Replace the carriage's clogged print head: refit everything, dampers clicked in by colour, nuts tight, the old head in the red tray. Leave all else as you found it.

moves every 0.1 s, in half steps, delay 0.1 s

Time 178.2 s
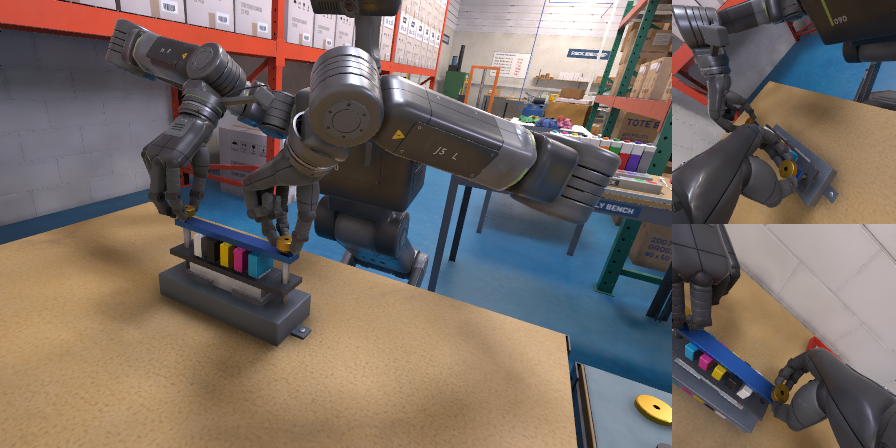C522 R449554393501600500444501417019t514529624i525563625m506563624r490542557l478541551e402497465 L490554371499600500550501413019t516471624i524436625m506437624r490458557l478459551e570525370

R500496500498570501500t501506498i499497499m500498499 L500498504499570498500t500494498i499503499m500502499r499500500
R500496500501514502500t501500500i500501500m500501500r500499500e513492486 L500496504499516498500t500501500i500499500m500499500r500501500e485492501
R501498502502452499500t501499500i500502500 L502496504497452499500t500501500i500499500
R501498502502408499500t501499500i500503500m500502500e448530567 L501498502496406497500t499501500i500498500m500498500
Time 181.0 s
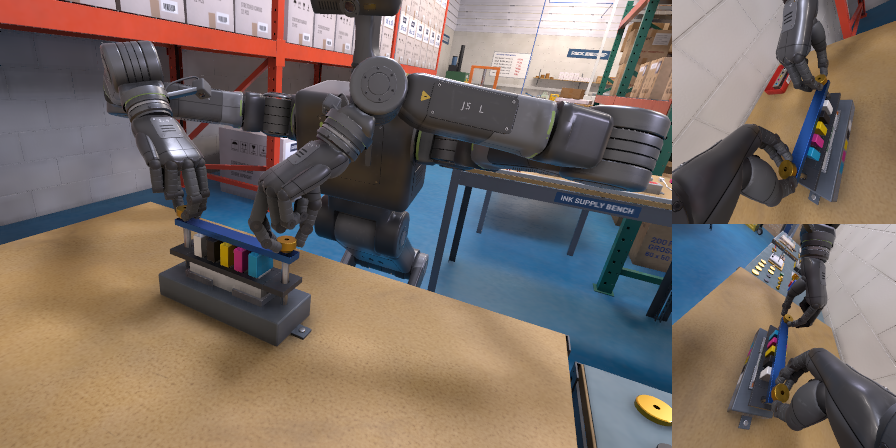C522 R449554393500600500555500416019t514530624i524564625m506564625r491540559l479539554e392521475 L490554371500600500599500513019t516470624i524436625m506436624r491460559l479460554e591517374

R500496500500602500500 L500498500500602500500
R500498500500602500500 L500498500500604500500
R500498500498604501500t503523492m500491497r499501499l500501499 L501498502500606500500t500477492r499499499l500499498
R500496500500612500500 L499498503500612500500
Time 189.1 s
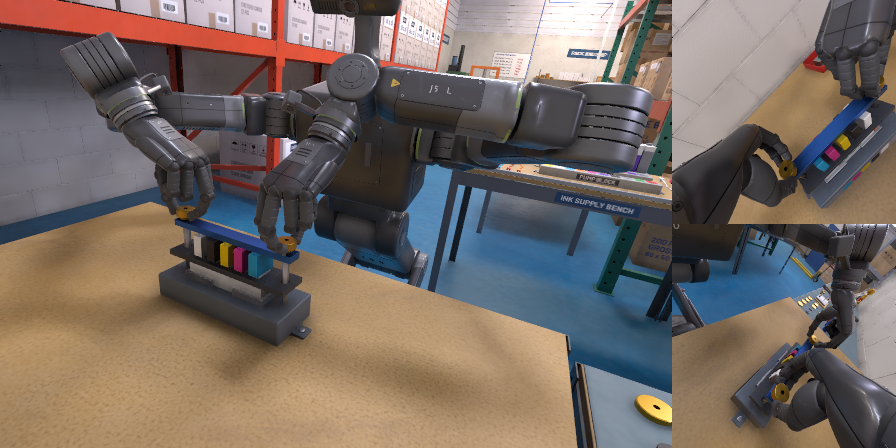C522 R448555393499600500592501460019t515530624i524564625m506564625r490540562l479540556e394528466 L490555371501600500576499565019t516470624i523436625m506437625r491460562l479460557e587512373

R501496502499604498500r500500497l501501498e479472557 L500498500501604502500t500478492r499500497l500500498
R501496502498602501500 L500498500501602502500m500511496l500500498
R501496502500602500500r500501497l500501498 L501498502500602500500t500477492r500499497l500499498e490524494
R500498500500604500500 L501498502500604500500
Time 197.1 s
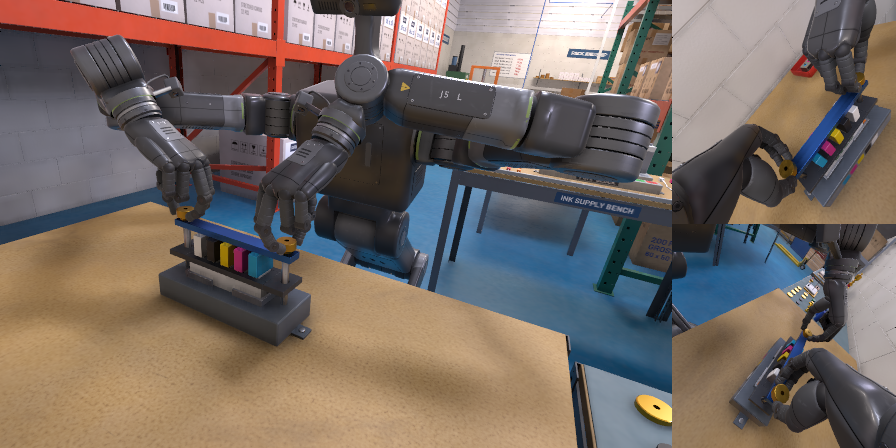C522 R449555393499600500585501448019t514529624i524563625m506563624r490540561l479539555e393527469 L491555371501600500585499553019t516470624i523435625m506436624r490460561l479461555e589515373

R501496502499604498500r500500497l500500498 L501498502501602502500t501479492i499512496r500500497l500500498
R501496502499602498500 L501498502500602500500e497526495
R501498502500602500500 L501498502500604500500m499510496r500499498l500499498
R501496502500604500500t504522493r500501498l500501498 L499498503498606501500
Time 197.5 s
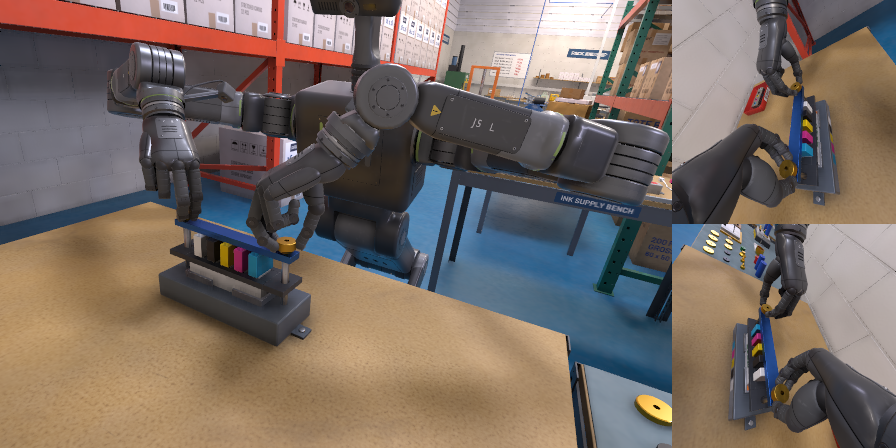C522 R449555393500600500532500405019t514529624i524564625m506564625r491540559l479539553e391521475 L491555371501600500599499487019t516470624i524436625m506436625r490460558l479461553e590520373

R503496501500608500500 L501498502500608500500e435526485
R501496502500614500500 L502498504500614500500t500478493i498511497m500509496r499499499l500499499
R501496502500620500500r499501499l500501499 L502498504500620500500
R503498501500624500500 L502498504500622500500e389502496
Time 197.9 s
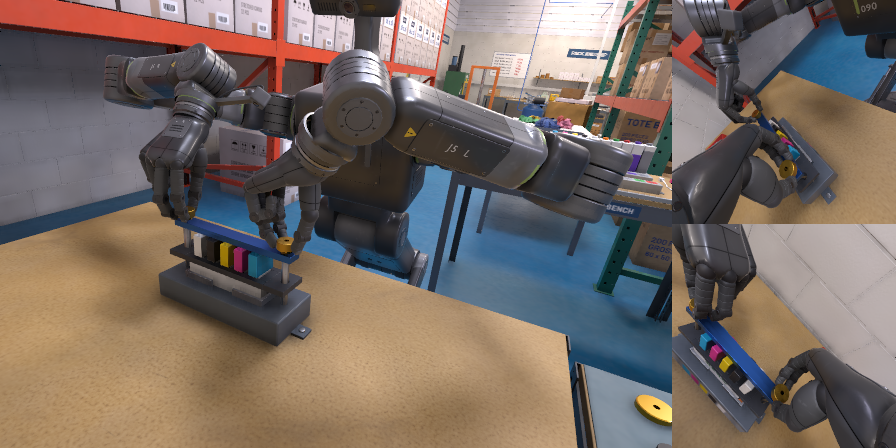C522 R449555393501600500459501409019t515529624i524564625m506564625r490541557l479540551e397514465 L490555371500600500563500423019t515470624i524436625m505436625r490459557l478459552e575525370

R503496501499612503500e561456415 L500498504500610500500r500499499l500499499
R501496502499568503500t504522492r500502499l500501500 L500498504500568500500
R501496502501528502500e519480481 L502498504
L502498504497506499500t501477492i498510497r500498499
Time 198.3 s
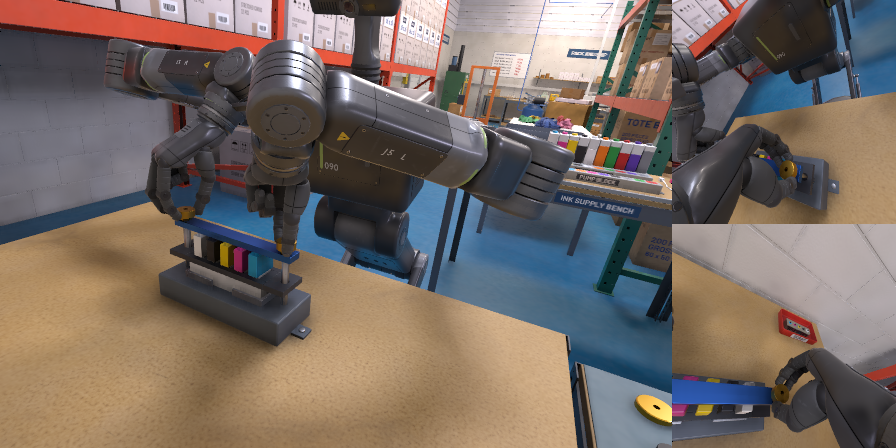C522 R449555393500600499419499441019t514529624i524563625m506564625r490543556l478542551e405508454 L490555371499600501518501402019t514471624i524437625m506437624r490458556l478458551e561524370

hold
hold
R501496502500492500500t504520494i498490497m499491497 L501498502499490498500t501479493i498509497m500508497
R501496502500478500500t502509498i499496499m500496499 L501498502499476498500t501490498i499504499m500504499
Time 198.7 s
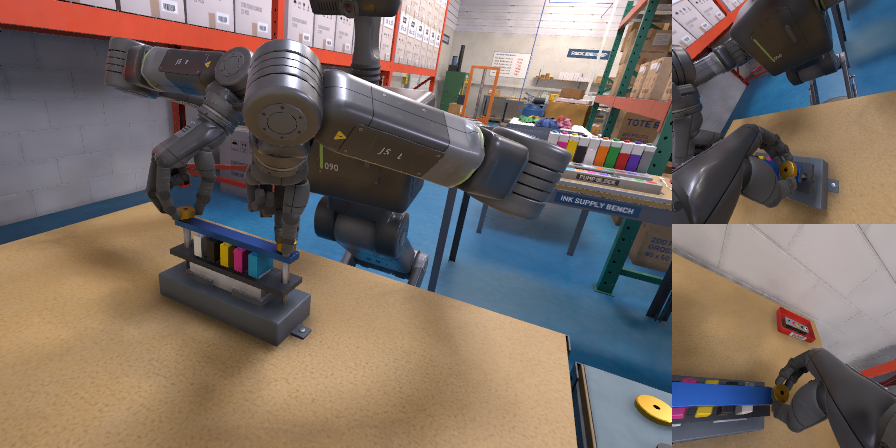C522 R449555393500600500421500439019t515529624i524564625m506564625r490543556l478542551e405508454 L490555371500600501520501402019t514471624i524437625m506436625r490457556l478458551e561524370

R501496502500442500500t500499500i500501500m501500500 L501498502497440499500t500501500i501500500m500499500
R501498502502406499500m501501500e449524573 L501498502498406501500i500499500e589502497
R501498502499382498500t499499500i500501500m500502500 L503498501498382501500t500501500i500498500m500498500
R501498502499378498500t499499500i500502500m500502500 L503498501498378501500t501501500i499498500m500498500
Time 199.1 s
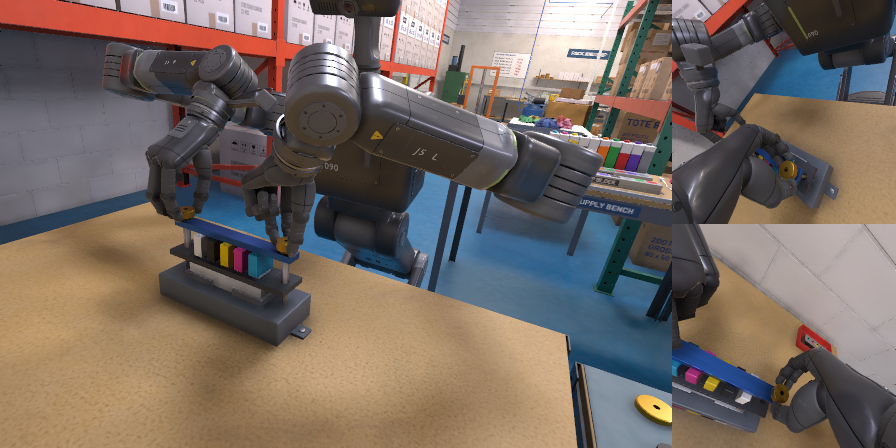C522 R449555393500600501462501408024t515527624i524566625m507565625r490543556l478542551e397512466 L490555371501600500566499425024t513473624i524435625m506434625r490457556l478458551e576524370

R501498502500384500500t499498500i500502500m500502500e466540568 L501498502499384503500t501502500i500498500m500498500e589478513
R501498502500392500500m500502499 L500498500499394503500i500498500e569460518
R501498502499398498500 L501498502501400502500
R501500502499402498500r500500501l500500501 L501498502501400502500i500499500r500500503l500501503e534452516
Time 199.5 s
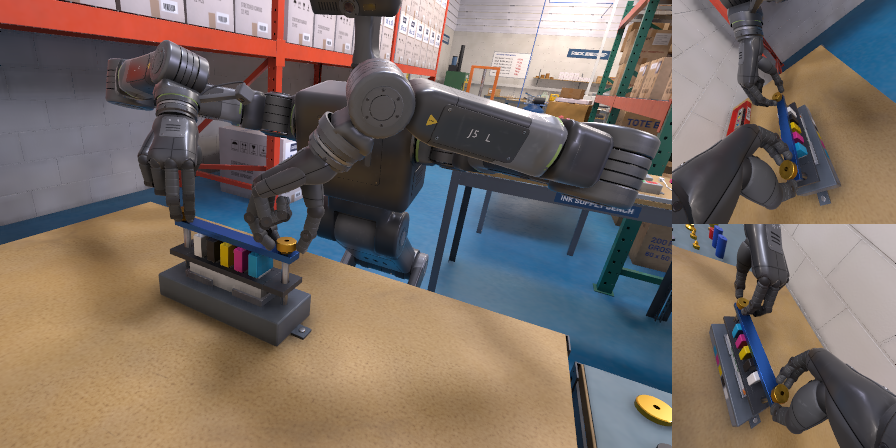C522 R449555393500600501535501406027t514525624i524567625m507568625r490543556l478542551e391519475 L490555371501600500600499490028t514475624i524433625m506432625r490457556l478458551e590518373

R500498500499402498500i500501500r500498504l501498503e502544478 L501496502501400502500i500499500m500499500r500502506
R500498500497400499500t501500500m500500501r500499503l500499503 L501496502498400501500r500504505l501502506
R501500502500398500500m500501501r500498506l501498505 L501498502500398500500r500502505l500501503e466480496
R501498502500392500500l500499503 L499496503501394502500r500499503l500500503e438488490
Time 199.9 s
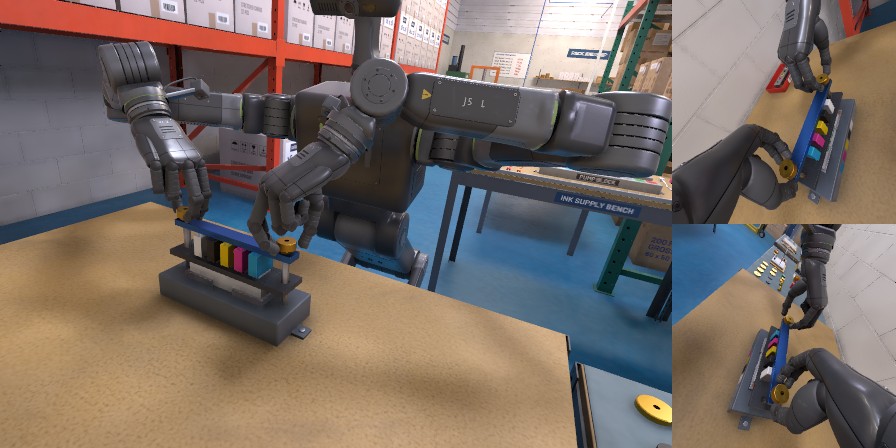C522 R448555393500600500585500448028t515525624i524568625m507569625r490541560l478540554e393526469 L491555371501600500584499554028t514475624i524432625m506432625r490460562l478460556e590510374

R504498503500384500500i500499500m500499500r500499506l501499505 L501496502501384502500t501499500i499501500r500500504l501501504
R501500502500378500500t500504500i500495500m500495500 L500498500498378501500t501495500i499505500m501504500l501501503
R501496502498378501500 L500496500497378499500
R501496502498414501500i500495500m500495500l500500501 L501496502499414498500t500498500i500505500m500504500r500500501
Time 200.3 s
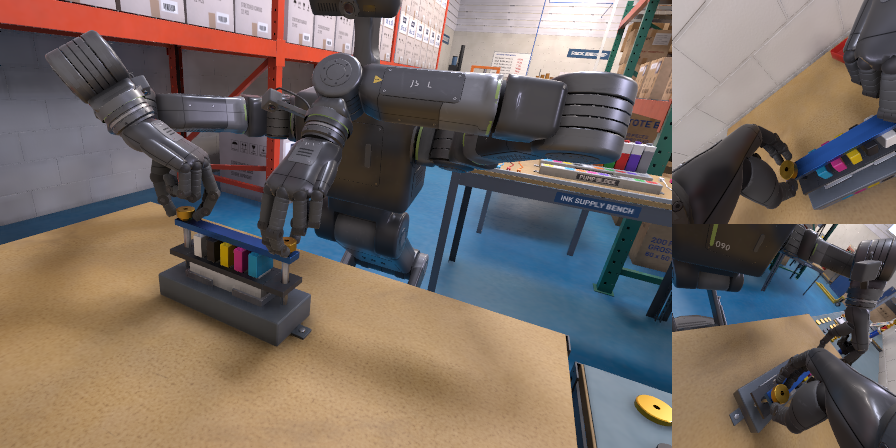C522 R449555393500600500597500525024t515527624i524565625m507566626r490540566l479539559e403529452 L490555371499600500520500598024t514474625i523435625m507434625r490460565l479461559e572506373

R501498502500470500500t500502500i499499500m500499500 L501496502499468498500t501497499i500501500m499500500
R501498502501534502500t500511497i499495498m500496498r500500498l500500499 L502498504502532499500t502488496i499505498m500503498r500500499l500500499e529506498
R502498504501584502500t501520494i498491497m499492496r500500497l501500497 L502498504502582499500t503478494i499508497m500507497r500500497l501500497
R501498502499612503500t502524492i498489496m499490495e445498587 L503498501500612500500t503476492i499511496m500509496e601534498
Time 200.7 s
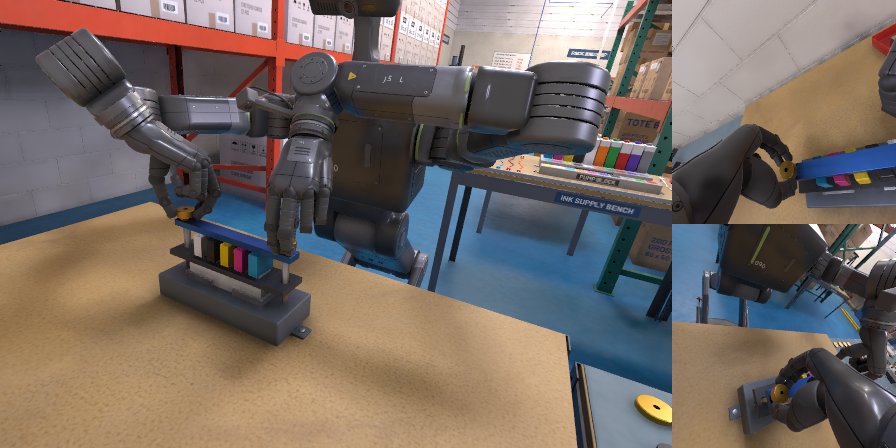C522 R449555393500600500600500506021t514529624i524564625m506564625r490540564l479539558e402529454 L490555371500600501538499593020t516471624i524436625m506436624r490460564l479461558e574506373

R501498502498618501500r500500497l501500497 L503498501500618500500t502478493r500500497
R501496502500614500500t504523492i498488496m500489496r500500497 L501498502500614500500t501477492i498512496m499510496r500500497l501500497
R501496502499608498500l500500498e470480571 L500498500501608502500
R501496502499604498500r500500497l500500498 L500498500501604502500r500500497
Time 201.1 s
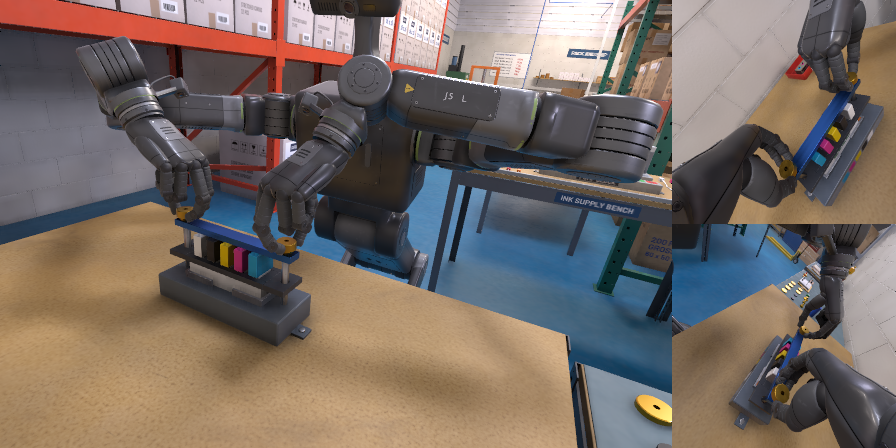C522 R449555393500600501582501443020t515529624i523564625m506564625r490540561l479539555e393527470 L490555371501600500587499549019t515470624i524436625m505436624r490460561l480461555e590515374

R501496502498602501500 L502498499501602502500r500500497l500500498
R501498502500600500500r500501497l500501498 L500498500501602502500
R501498502500602500500 L500498500501604502500
R501498502500606500500 L501498502500606500500m501509497r499499498l500499499
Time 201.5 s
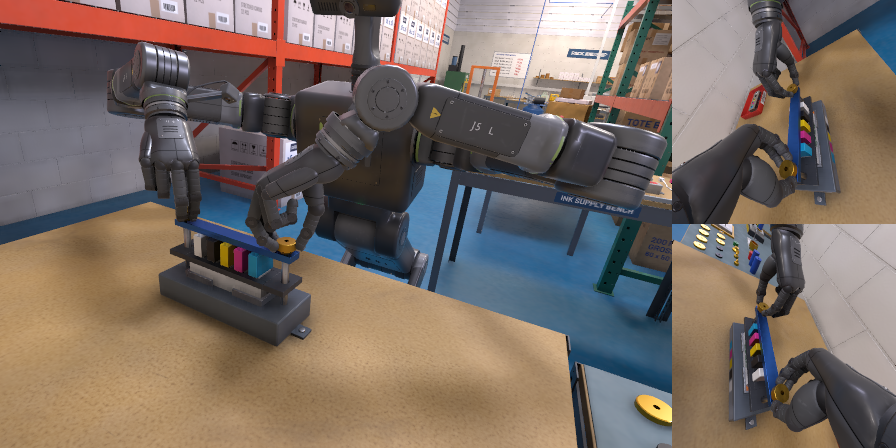C522 R449555393500600500519501402020t515529624i523564625m506564625r490541558l479540553e391521475 L491555371500600500596500473019t515470624i524436625m505436624r491460558l479461553e589522372

R503496501500612500500t502522493r499501498l500501498 L501498502500610500500
R503496501500616500500 L501498502502616499500
R501498502500620500500 L501498502502620499500r500499499l500499499e391508491
R503498501500622500500r500502499l500501500e562446409 L501498502501624497500
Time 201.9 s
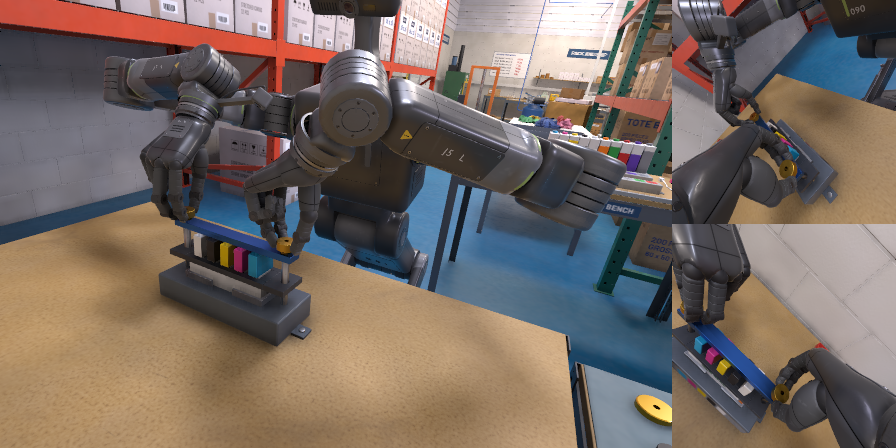C522 R449555393501600500444500417020t515529624i523564625m506564625r490541556l478541551e397515463 L490555371499600500550500413019t515470624i524436625m507436625r490459557l478460552e573527370

R501496502501596502500t501512497i499494499m500495498r500501500e557438433 L502498504501596497500t500489497i499506498m500505498
R501496502501544502500t501500500i500501500m500500501r500499500l500500501 L502498504501544497500t500501500i500501500m500501500r500501500l500501501
R501496502501482502500t500499500m500501500l500499500 L502498504500480500500i500499500m500499500
R501498502500426500500t501499500i500502500m500502500r500499500e459516559 L502498504499426498500t500501500i500498500m500498500
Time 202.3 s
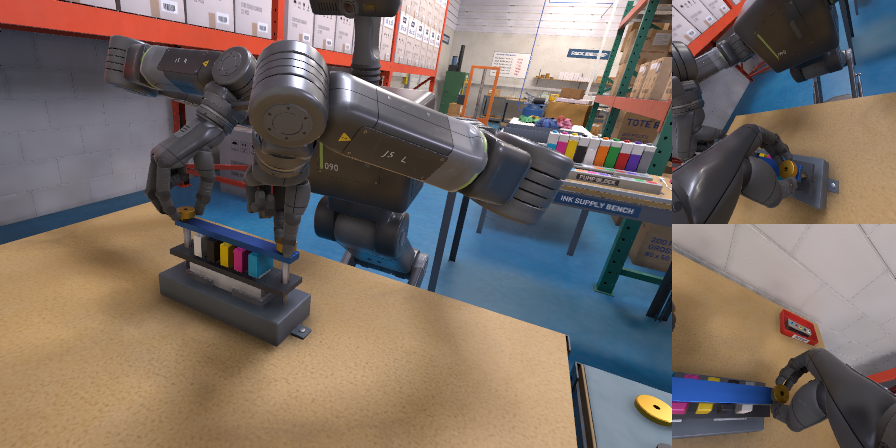C522 R449555392500600500425500433023t515527624i523565625m506565626r490541556l478541551e403508456 L490555371500600500527500404022t515472624i524435625m507435625r490459557l478460552e563526370

R502498504500392500500t500499500i500502500m500502500 L501498502500392500500t500501500i500498500m500498500
R502498504500378500500t500498500i500503500m500503500 L501498502500380500500t501502500i500498500m500498500e606492506
R501498502500382500500i500501500 L502498504501382502500i500498500
R500498500499388498500 L502496504501388502500i500499500
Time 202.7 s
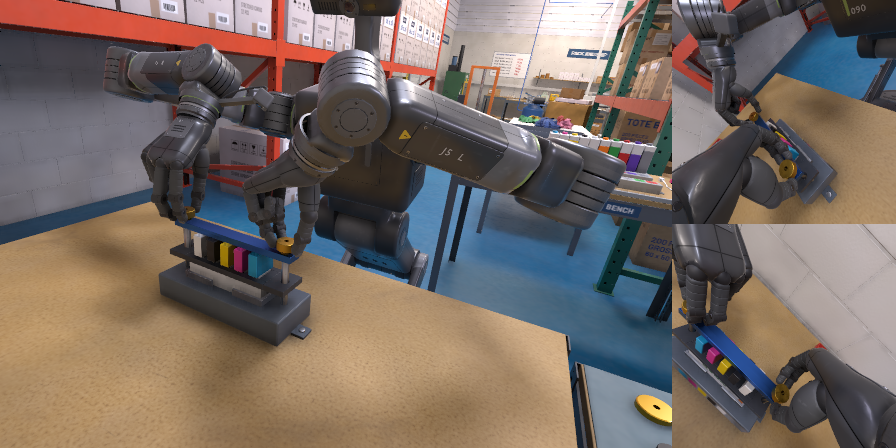C522 R449555393499600501491501400027t515525624i523568625m506568625r490541556l478541551e394514471 L490555371501600499586499448027t515474624i524432625m507432625r490460557l478460552e582525371

R498498501499394498500r500500503l501499502 L501496502501394502500t500501500r500500502l501500502
R498498501499396498500i500501500m500501500r500499503l501499505 L501498502501398502500r500500504l501500503e539462513
R500498500499398498500r500499507l501499505e500542487 L499498503501398502500i500499500m500499500r500501504
R503498501499398498500e509556461 L501498502501398502500r500500505
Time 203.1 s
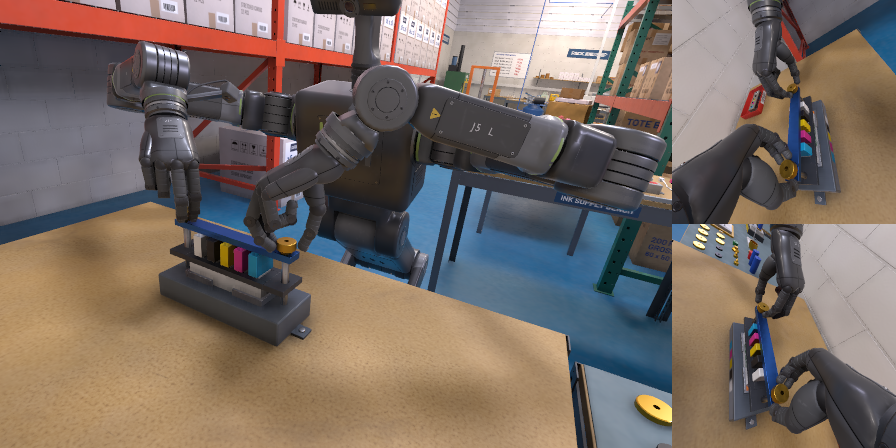C522 R449555393500600500564501424029t515525624i523568625m506569625r490540561l478540556e391522475 L490555371500600500597500525028t516475624i524432625m507432625r490460561l479460555e592518374

R503498501499398498500 L501496502500398500500r500500504l500500502e476476497
R501500502500394500500r500500502l500500502 L501498502500394500500
R500498500500386500500r500500502 L499496503498386501500r500500502l500500502
R501498502500382500500t500505500i500496500m500495500r500500502l500500503 L498496501498382501500t499496500i499504500m500504500r500500502l500501503
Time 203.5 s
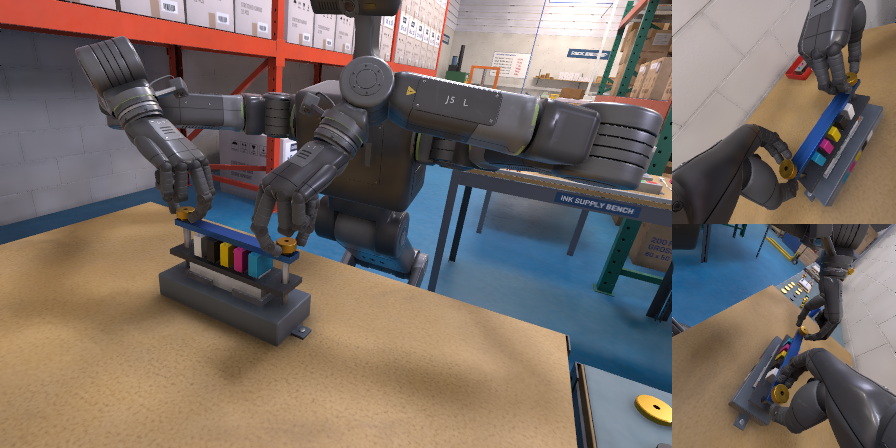C522 R449555393500600501597500476029t515525624i523568625m506569625r490540564l478539558e396529463 L491555371500600500564500577029t516475624i524431625m507431625r490460564l478460557e584513373

R501498502500378500500 L498496501500378500500i499505500
R501498502498398501500t500505500i500496500m500495500e555494420 L501496502500398500500i500505500m500504500e404462507
R503498501498446501500t500503499i500499500m500499499 Lt501499500i500500499m499500500e448462510
R502496504499506503500t500512497i499496499m500496498r500501498l501500498 L504498503499504498500t502491498i500503499m499503499r500499499l501499499
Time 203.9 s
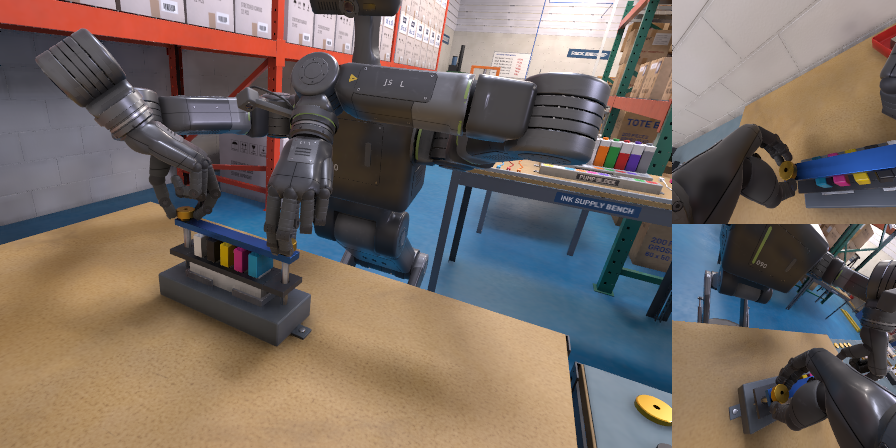C522 R449555392501600500592499540023t516527625i524565626m506565626r490540566l478540560e406529449 L490555371499600500505500600024t514474624i524435625m507435625r490460566l478461559e568506373

R502498504501566502500t501521493i499491497m500492496r500500497e465500549 L502498504501564497500t503481495i499507498m499507497r500500497l501499498
R501498502501604502500t501524492i499489497m500490496l501500497 L501498502501602497500t503476492i498510497m500510496l501499497
R501498502500620500500t503524492i499489497m499489496r500500497 L503498501500620500500i498510497r500500497
R501496502497620499500r500500497l501500498e453492589 L503498501501620502500t502478492i498512496m500510496r500500497l500500498
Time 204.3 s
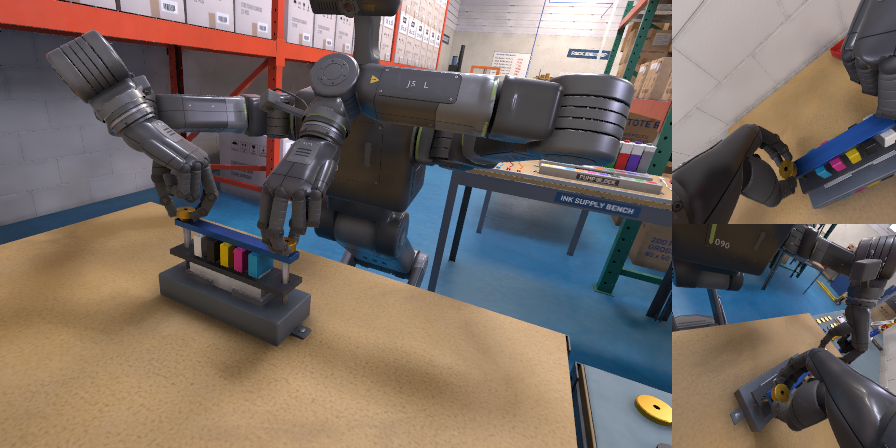C522 R449555393499600501596501473019t514529624i524563625m506564625r490540562l479540557e397529461 L491555372501600500566499575019t515470624i523436625m506436624r490460562l479460556e582510373

R501496502497612499500r500500497l500500498 L502498499501612502500r500500497l500500498
R501496502497606499500r500500497l500500498 L500498500501606502500t501479493m500511496r500500497l500500498
R503498501500602500500 L500498500501604502500r500500497l500499498
R503498501500602500500t504523492r500501497l500501498e494464526 L501498502500602500500
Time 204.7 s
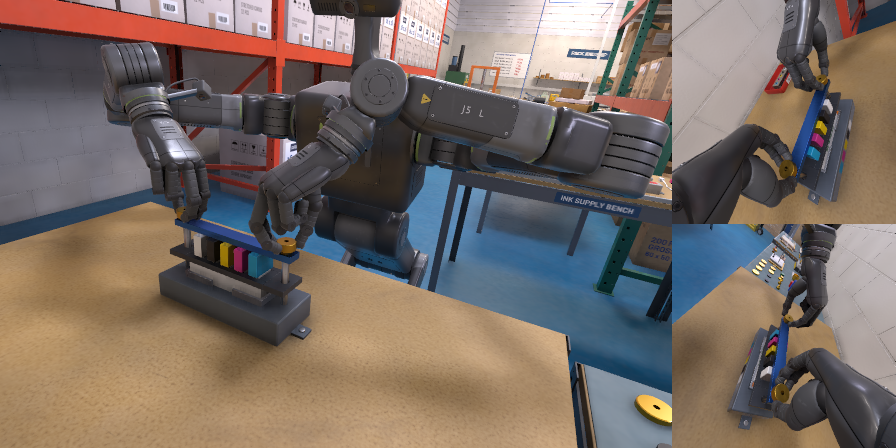C522 R449555393499600500562500421019t514530624i524564625m506564625r490540559l479540554e391525474 L491555371501600501598499521019t515470624i523436625m506436624r490460559l479460554e591519373

R501498502500602500500 L501498502498602501500t500478492r500499498l500499498e475524491
R501498502499606498500e510474481 L501498502498606501500
R501498502500610500500t504522493m500490496r500501499l500501498 L501498502500610500500
R503498501500614500500 L501498502500616500500r499499499l500499499
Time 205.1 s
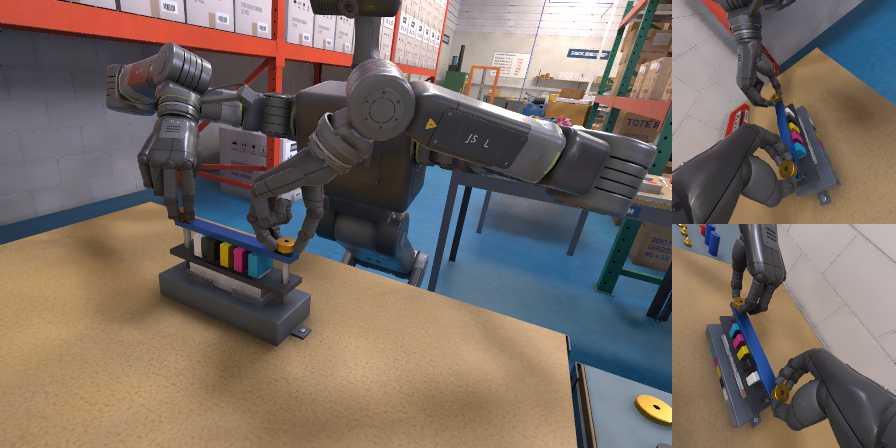C522 R449555393500600500496500400019t515530624i524564625m505564625r490541557l478541552e393520471 L490555371501600500588499453019t515470624i524436625m506436625r491459558l478459552e584524371

R503498501500618500500 L501498502500620500500e397512490
R503498501500624500500t503521493i498490497r499501499e557454408 L501498502500622500500
R501496502501610502500t503520494m500491497e564436420 L501498502500608500500t500478493r500499499l500500499
R501496502501568502500i498491497r499501499e547448452 L502498504500568500500
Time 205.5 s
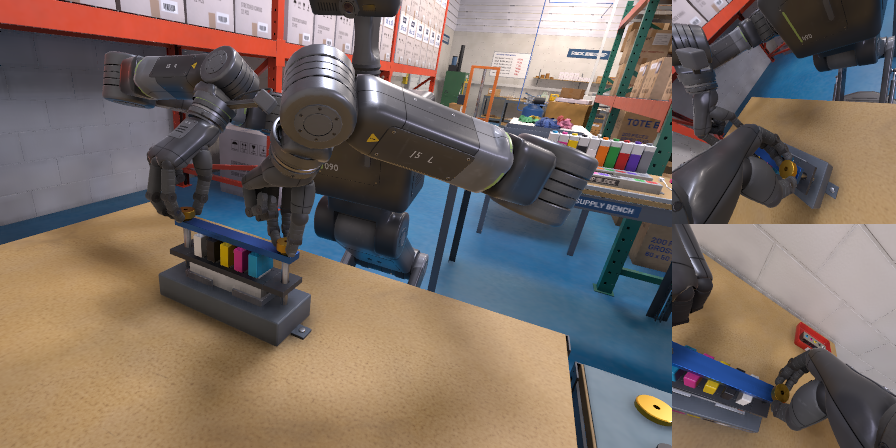C522 R449555393501600500427500432019t515529624i524564625m506564625r490542556l478541551e403511456 L490555371500600501529501404019t515470624i524436625m506436625r490458557l478458551e564525370

R501496502501528502500r500501499
hold
Rt503519494m500492497r500501500
Rt503517495i499492498m500493497 Lt501479493i499509497m500509496r500499500
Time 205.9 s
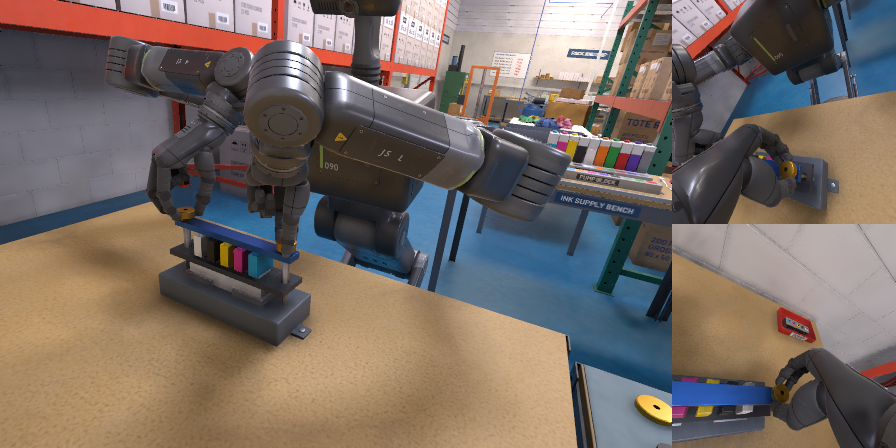C522 R449555393500600500419500441020t515529624i524564625m506564625r490543556l478542551e405508454 L490555371500600500517500402019t514471624i523437625m506436625r490458556l478458551e561525370

R501496502500496500500t501508498i499496499m500497499 L501498502500494500500t500491498i500504499m500504499
R501496502500486500500t499500500i500501500m499500500r500499500 L501498502500486500500t500501500i500499500m499500500r500501500
R501498502500454500500t500499500i500501500m500501500 L501498502500454500500t500501500m500499500r500501500
R501498502500416500500t500499500i500502500m500502500e454520566 L501498502497416499500t500501500i499498500m500498500
R501498502500388500500t500498500i500502500m500502500 L501498502498388501500t500502500i499498500m500498500
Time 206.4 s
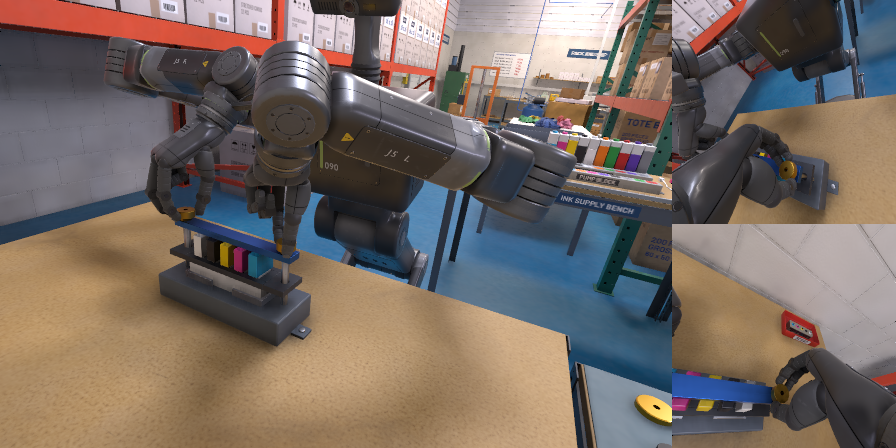C522 R449555392500600500439500420024t516527625i524566626m506566626r490542556l478542551e400509460 L490555371501600500545500411024t513473624i524435625m506434625r490458556l478458551e568526370

R501498502500378500500t499497500i500503500m500503500 L501498502498380501500t501502500i500498500m500498500e609488507
R499498503499382498500r500501500 L501498502501384502500
R499498503499392498500i500501500r500499502l500499501 L500496500501390502500e579466516
R498498501499396498500m501501500r500497503l501497503 L500496500499396503500r500502502l500501501
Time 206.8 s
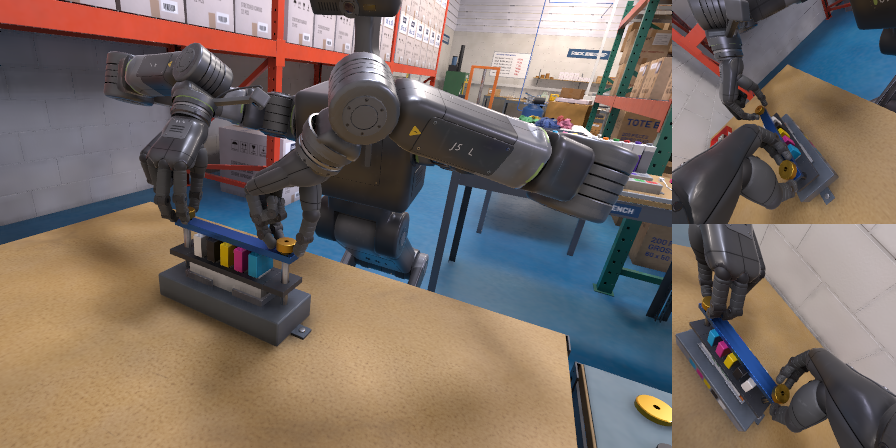C522 R449555393499600501505501400029t515525625i524569626m505568626r490542556l478541551e392517474 L490555371501600500592499460027t514475624i524433625m506432625r490458556l478458551e587522372

R500498500499400498500r500499506l501498505 L501496502499400503500t501500500i500499500m500499500r500501506l501502505e541452517
R500498500499402498500r500499504 L502498504501402502500r500501506l501501504
R503498501499400498500t500501500r500500503e510544463 L501496502501400502500l501501506
R503498501499398498500r500500502l500500502 L501498502500398500500r500500502e476476497
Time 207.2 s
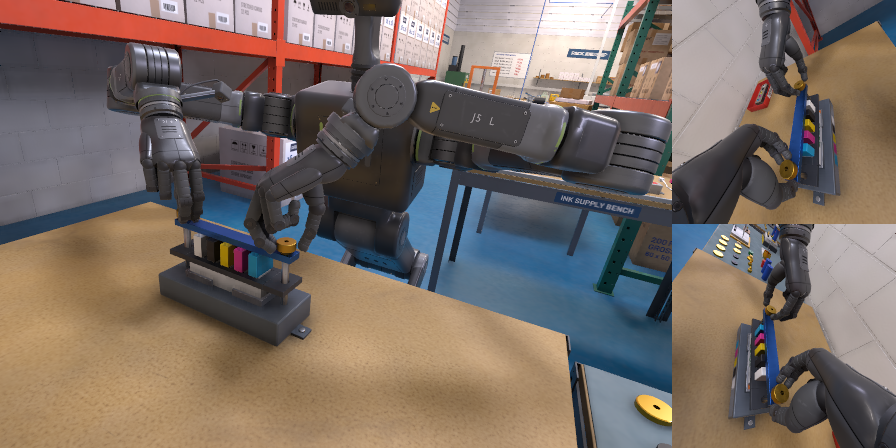C522 R449555393500600501566501425030t515524625i524568626m506569626r490540562l479539556e392524473 L491555371501600500596500526028t515475624i524432625m506431625r490460562l479460555e592513374

R501500502500394500500r500500502 L498498501500394500500r500500502l500501504e444490489
R501498502498386501500r500500502l500500502 L498498501501386502500r500500502l500500502
R501498502498380501500t500506500i500494500m500494500r500500503l500500502 L500496500498380501500t500495500i500503500m500505500r500500503
R501496502500378500500 L501496502498378501500e391464500
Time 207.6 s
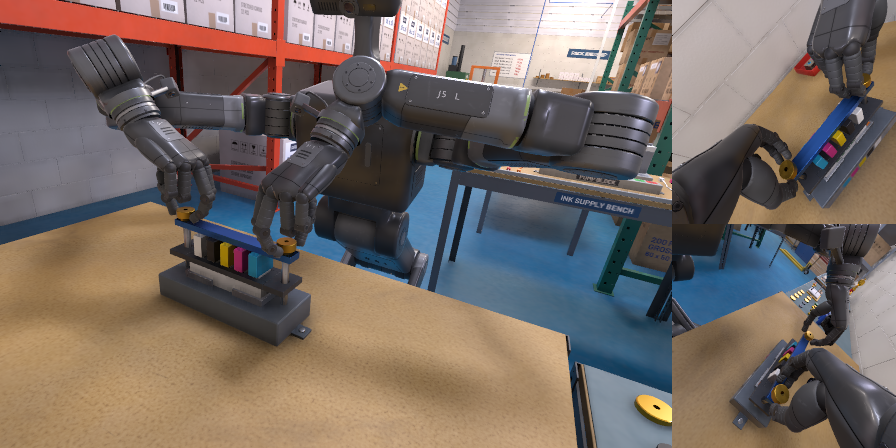C522 R449555393500600500599500488028t515525625i524568626m506569626r490540564l478539558e399529458 L490555371500600501554499584028t515475624i524432625m506431625r490460564l478461559e579509373

R501498502500402500500m500494500 L502496504499400498500t500499500i500503500m500505500e406460507
R503498501500452500500t500507498i499498499m500498499 L501496502499452498500i500504501m500503500
R501498502499514503500t500517495i499495498m500495497r500500497l501501498 L501496502499512498500t502493499i500501500m500502499
R502500504499570503500t500519493i499493497m500494496 L502500504502570499500t503481495i499505498m500507497r500500498l500500498
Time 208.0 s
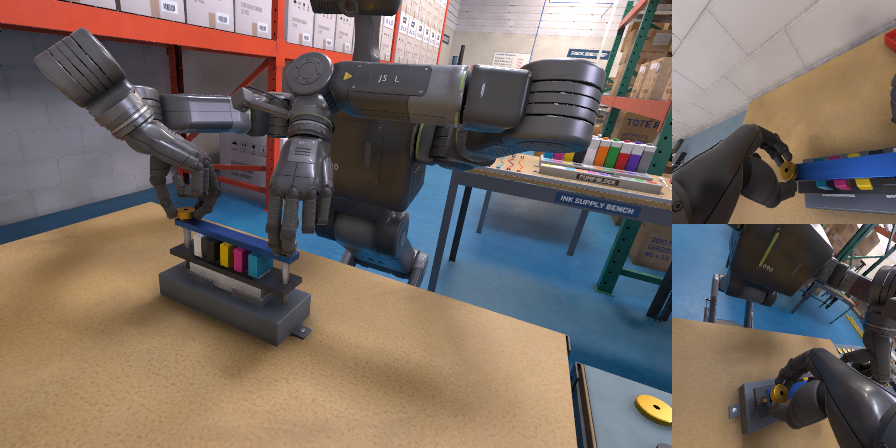C522 R449555392501600500592499539022t516528625i524564626m506564626r490540566l478539559e405528450 L490555371500600499506501600024t514475625i524436626m506436626r490460566l479460559e569505373

R502498504501606502500r500500497l501501497e445502580 L502498504502604499500t503472491i498509496m500511495r500500497e596532496
R503496501500618500500t502521492i498491497m499491496r500500497 L503498501500616500500t502478493i499508497m500509496l501500497
R503496501500616500500t504526490i498489496m499489495r500500497l500500498 L502498499500616500500t501481494r500500497
R503496501497608499500t505527490m499488495r500500497l500500498 L502498499500610500500t501479493i499509498m499510496r500500497l501499498e564542504
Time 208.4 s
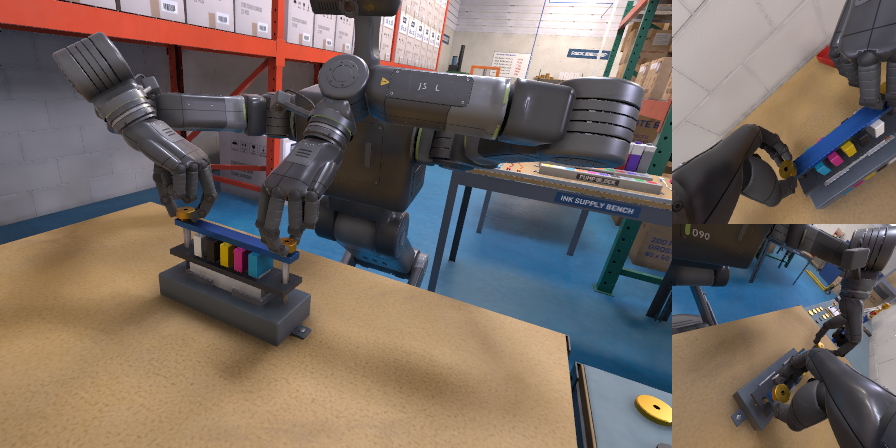C522 R448555393499600501596501472020t514530624i524564625m506565625r490540562l479540556e395528466 L490555371501600500567499574020t516471624i524436625m506436625r490460563l479460557e586512373

R503496501497600499500i498488496m500487495r500500497l500500498 L500498500499602503500t501476491i498510497m499512495l500500498
R503496501499568498500t504527490l500501498 L500496500499568503500t501473490i498511497m499512495r500500497l500500498
R503496501499532498500m500488495r500501497l500501498 L500496500499532503500t500473490i498511496m500512495l500500498
Lr500499497l500499498
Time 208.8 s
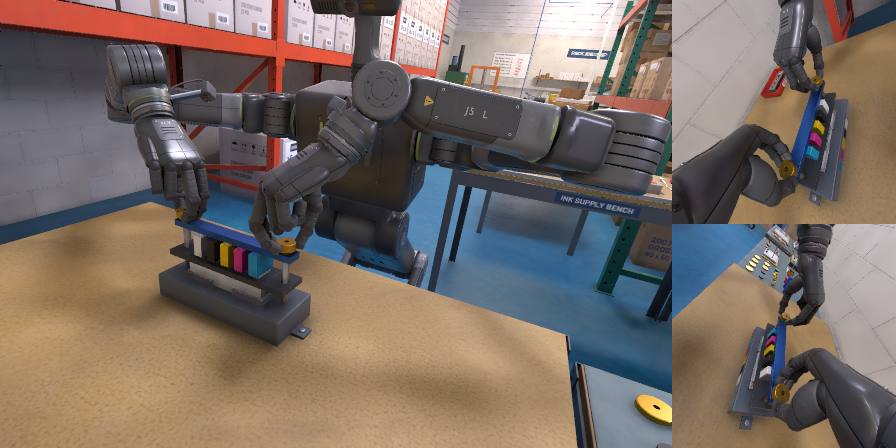C522 R449555393500600500566500425019t514529624i524563625m507564625r490540559l479541553e392525474 L490555371500600500596500527019t516470624i524436625m505437625r490460560l479460554e592517374

Rl500501498 Ll500499498
Rr499501499
R500496500500518500500e501484502 L500498500500516500500t499474490i499510497m500511495r499499498l500499498
R500496500502554499500 L501498502499552498500
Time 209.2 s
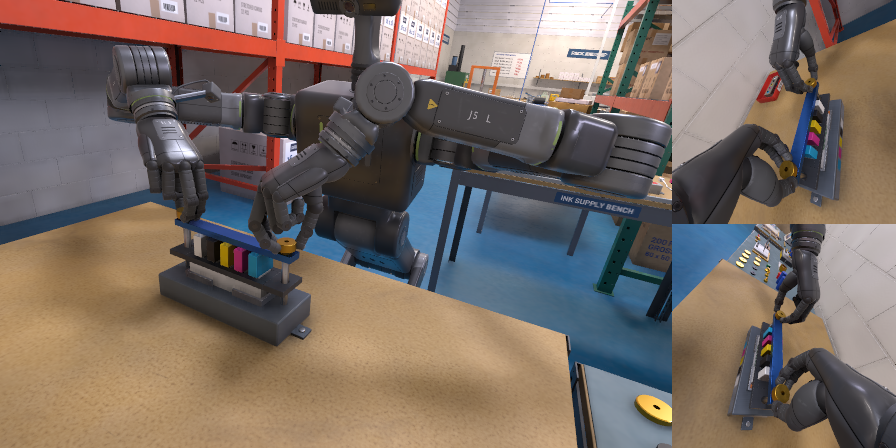C522 R449555393500600500565500424019t514529624i524563625m507564625r490541557l478542551e391524474 L490555371500600500597500524019t516471624i524436625m506437625r490459558l478459552e592518374

R501496502500584500500t505528490r500502499 L501498502499584498500t499475491
R503496501500600500500 L500498500499600498500t499476491r500498499
R501496502500606500500e514476467 L500498500500606500500
R502496499500612500500t504526490m499488495 L501498502500612500500t498477492i498509497
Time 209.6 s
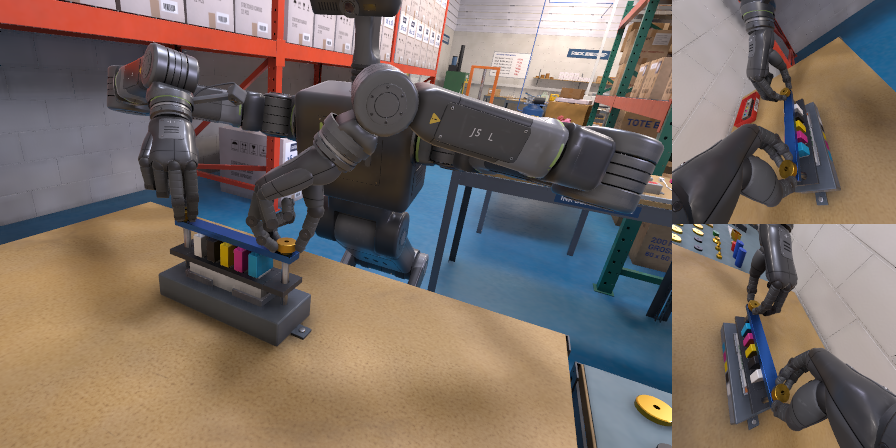C522 R449555393500600500506500400019t515530624i524564625m507564625r490543556l478542551e392519473 L490555371500600500592500462019t515470624i524436625m506437625r490457556l478458551e586524371

R500496500500618500500t504525491 L501498502500618500500
R500496500500622500500 L501498502499624498500
R500496500501622502500t505524491i498489497m499489496e562448409 L501498502499622498500e382496500
R500496500501592502500e555446434 L500498504501592497500
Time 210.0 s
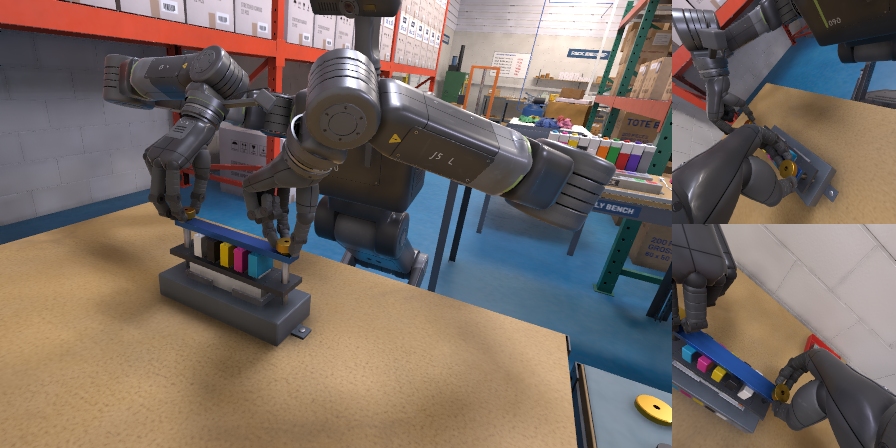C522 R449555393501600500441500419019t513530624i524563625m506565625r490543556l478542551e401512458 L490555371499600500546500411019t516470624i524435625m506437625r490457556l478458551e566527369

R499494503501548502500i498490497 L502496504501548497500t497477491i498512496
Rt509523492i498492497m500489496 Lt495476490i498513496
Rt510522493m500490496
Rt510521493
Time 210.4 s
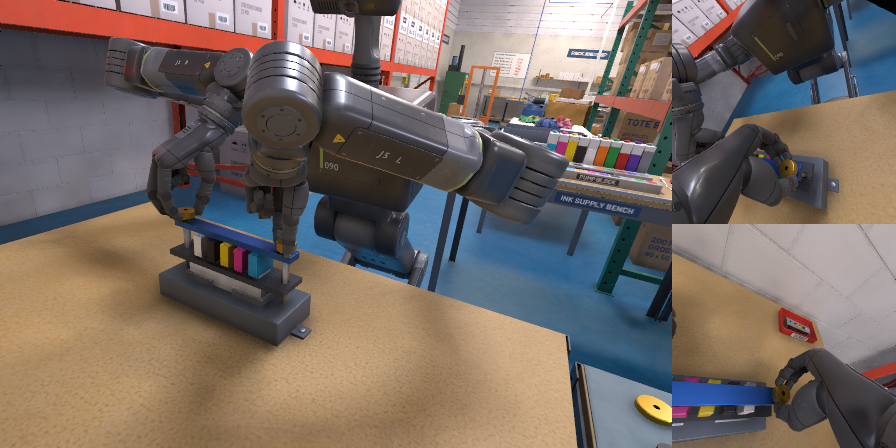C522 R449555392500600499419500441019t511530624i524563625m506565625r490543556l478542551e405508454 L490555371500600501518501402019t517470624i523435625m505437624r490457556l478458551e560525370

R497496504501500502500t507514496i499495498m500493497 L503496505498498501500t496483495i499509498m501508497
R497496504501492502500t501503500i500499500m500498500 L503496505498492501500t499496499i500502499m500502499
R497496504502474499500t499500500i500501500m500501500 L502498504497474499500t500501500i500499500m500499500
R499496503502438499500t500499500i500501500m499502500 L504498503499436498500t500501500i500498500m500498500
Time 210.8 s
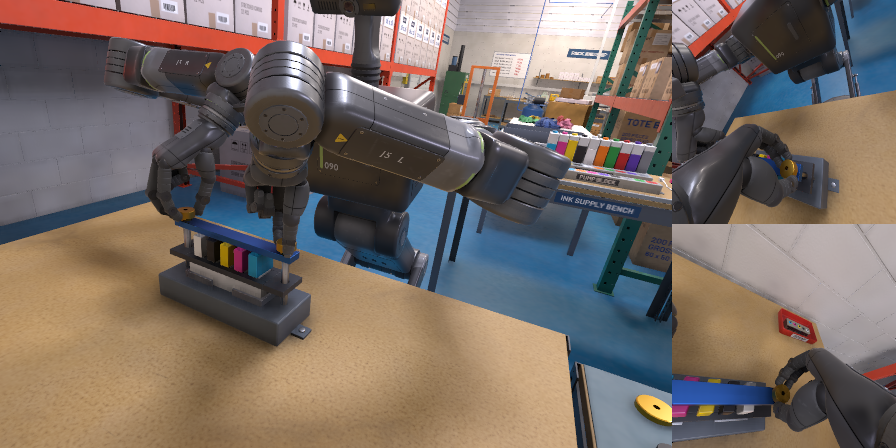C522 R449555392500600499424499435022t511528625i524564625m507566626r490543556l478542551e404508456 L490555371500600500525500403021t517472624i524434625m505437625r490457556l478458551e562526370

R499498503502404499500t500499499i500502500m500502500e450526575 L504498503499402498500t500501500i500498500m500498500e589502497
R499498503502386499500t500498499i500502500m500503500 L504498503500386500500t500501500i500497500m500498500
R499498503500394500500t504502500i499497500m500495500r500497510l501497509 L501498502501396502500t498499500i500503500m501499500r500503511l501503509
R502500504499434498500t504500501 L500498500501434502500t498500500
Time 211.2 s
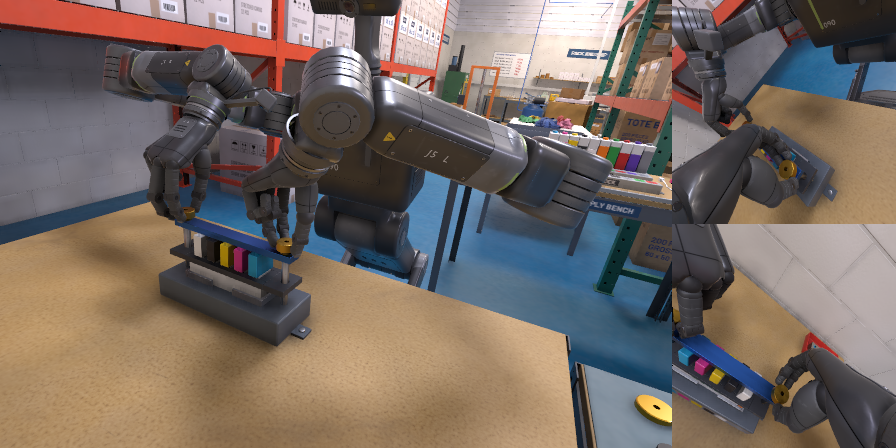C522 R449555393500600501473501404026t511526624i524566625m506568626r490543556l478542551e394514470 L491555371501600500575499434025t517473624i524432625m505434625r490457556l478458551e580526370

R503500501499474498500t503499501
R504498503t502509498i499496499m500496498l500500501 L501496502t500497499i500500499m500501500r500500502
R504498503500510500500t502524492i498490497m500489495r500500498l500501498 L501496502498510501500t501483495i499506498m500507498r500500498l500499499e493494499
R504498503500536500500t504536485i498483494m499483492r500500497l501500497 L501496502498530501500t502478493i499509497m500509496r500500497l501500497
